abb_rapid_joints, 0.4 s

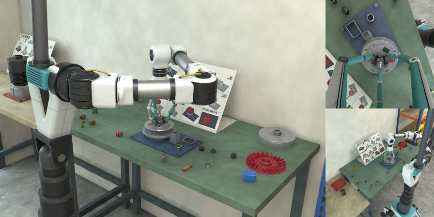R joints 93 46 -85 110 -89 95 118, 457 -126 90, 0 0 -100, -60 80 0, 50, tips 0 -30 199, 27 17 199, -27 16 199. Torso joints 313. Base. Camera -632 -1268 791, 64 66 -38, 72 -69 1
MoveAbsJ [93.5,45.7,-84.8,110.2,-88.8,95.0,117.9], vmax, fine, tool0;
g_MoveTo 49.5;
Set_thumb [0.0,-30.3,198.6];
Set_index [26.8,16.5,198.9];
Set_middle [-27.4,16.0,198.9];
Set_torso [312.9];
Set_base [0.0,0.0,0.0];

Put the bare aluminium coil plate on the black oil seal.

MoveAbsJ [92.9,45.8,-85.0,110.2,-89.1,94.5,117.7], vmax, fine, tool0;
g_MoveTo 34.6;
Set_thumb [0.0,-6.7,192.3];
Set_index [-4.8,-1.7,187.0];
Set_middle [3.4,-2.2,188.1];
